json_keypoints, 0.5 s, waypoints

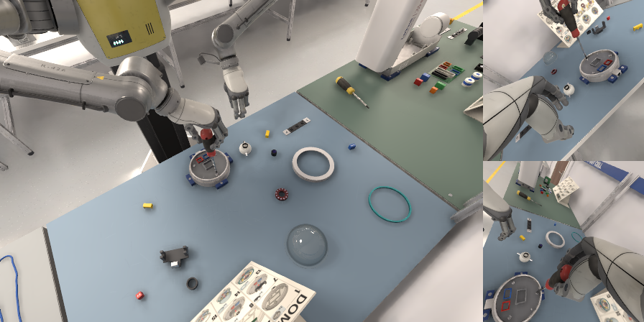R 590 4 209, 0 2 -100, 57 82 1, 26, tips 15 28 134, 26 69 135, 7 71 135, -11 65 132. L 432 192 93, 0 0 -100, -98 20 0, 42, tips 14 -22 134, 26 -80 135, 7 -80 135, -11 -44 71. Base. Camera 1014 -154 705, -50 31 -81, 57 82 -4
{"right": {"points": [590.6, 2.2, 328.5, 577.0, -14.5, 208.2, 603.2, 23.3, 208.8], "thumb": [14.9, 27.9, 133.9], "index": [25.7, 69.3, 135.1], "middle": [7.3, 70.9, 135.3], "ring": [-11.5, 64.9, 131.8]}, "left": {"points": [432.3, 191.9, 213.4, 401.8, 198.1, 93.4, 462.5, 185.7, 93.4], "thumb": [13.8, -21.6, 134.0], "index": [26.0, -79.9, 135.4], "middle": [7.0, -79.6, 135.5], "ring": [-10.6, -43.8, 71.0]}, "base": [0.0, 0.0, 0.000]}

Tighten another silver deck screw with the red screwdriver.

{"right": {"points": [591.4, 0.7, 329.4, 582.5, -9.0, 209.1, 600.2, 16.5, 209.7], "thumb": [8.8, 46.7, 128.9], "index": [23.3, 58.5, 132.5], "middle": [6.9, 65.9, 134.0]}, "left": {"points": [431.9, 192.0, 213.6, 401.5, 198.1, 93.7, 462.1, 185.8, 93.6], "thumb": [14.0, -21.6, 134.1], "index": [26.0, -79.4, 135.3], "middle": [7.0, -79.1, 135.4], "ring": [-10.7, -43.8, 71.1]}, "base": [0.0, 0.1, 0.000]}
